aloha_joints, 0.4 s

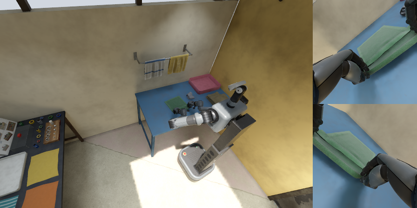R joints 10 29 -53 96 -12 -53 63, 517 -84 45, 9 0 -100, 99 10 9, 0, tips 18 40 123, 24 57 124, 6 57 125, -13 50 121. L joints 34 52 -85 102 -8 -53 99, 508 132 49, 10 -1 -99, -99 3 -10, 0, tips 18 -40 123, 24 -57 125, 6 -57 124, -13 -51 121. Torso joints 799. Base. Camera -289 944 1469, 56 -34 -75, -48 -88 5
[0.596, 0.913, -1.479, 1.784, -0.131, -0.918, 1.734, 0.00, 0.018, -0.040, 0.123, 0.024, -0.057, 0.125, 0.006, -0.057, 0.124, -0.013, -0.051, 0.121, 0.181, 0.506, -0.929, 1.668, -0.214, -0.933, 1.100, 0.00, 0.018, 0.040, 0.123, 0.024, 0.057, 0.124, 0.006, 0.057, 0.125, -0.013, 0.050, 0.121, 0.799, 0.000, 0.000, 0.000]

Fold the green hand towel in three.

[0.585, 0.919, -1.479, 1.804, -0.151, -0.936, 1.739, 0.00, 0.023, -0.078, 0.102, 0.022, -0.034, 0.113, 0.006, -0.047, 0.119, -0.013, -0.051, 0.121, 0.166, 0.516, -0.925, 1.689, -0.226, -0.933, 1.103, 0.00, 0.023, 0.077, 0.102, 0.022, 0.035, 0.114, 0.006, 0.042, 0.118, -0.013, 0.050, 0.121, 0.799, 0.000, 0.000, 0.000]
